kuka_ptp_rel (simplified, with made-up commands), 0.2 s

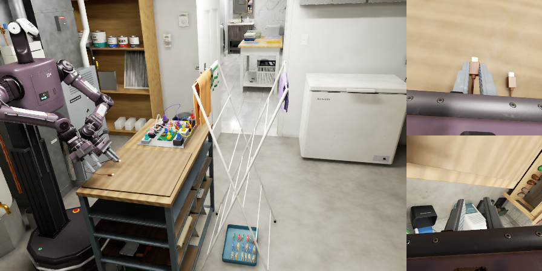R joints 98 55 -126 122 -44 -47 -154, 497 -226 132, 62 -8 -78, 71 48 51, 29. L joints 40 17 -78 96 -27 -84 108, 484 -30 67, 64 9 -77, 10 -99 -3, 15. Torso joints 807. Base. Camera 1297 -1257 848, -22 87 -43, 97 23 -4

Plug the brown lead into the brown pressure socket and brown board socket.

R: PTP_REL {A1 -0.58, A2 -5.28, A3 -0.35, A4 0.39, A5 -3.17, A6 -2.05, A7 -1.99}
L: PTP_REL {A1 0.77, A2 5.06, A3 3.68, A4 3.50, A5 -9.37, A6 10.24, A7 -2.30}
L: GRIP(0.0)
